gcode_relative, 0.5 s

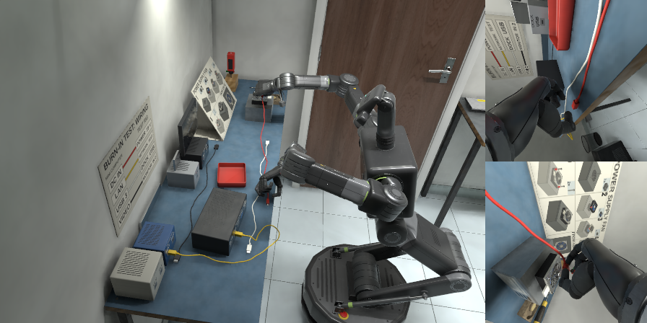R 584 -563 157, 11 -73 -68, 99 16 -1, 1, tips 17 34 106, 18 57 108, 7 45 63, -10 43 55, -22 42 51. L 480 67 27, -8 73 -68, -99 -10 0, 15, tips 17 -26 106, 17 -68 108, 6 -44 74, -10 -40 66, -22 -39 59. Base. Camera 435 1206 1112, 11 -78 -62, -99 -15 2

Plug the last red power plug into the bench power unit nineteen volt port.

T1 G91 G1 X0.0 Y0.0 Z0.0 A0.0 B0.0 C0.0 S0.6
T2 G91 G1 X-0.6 Y-0.4 Z-21.7 A-0.2 B-0.3 C-0.5 S15.1
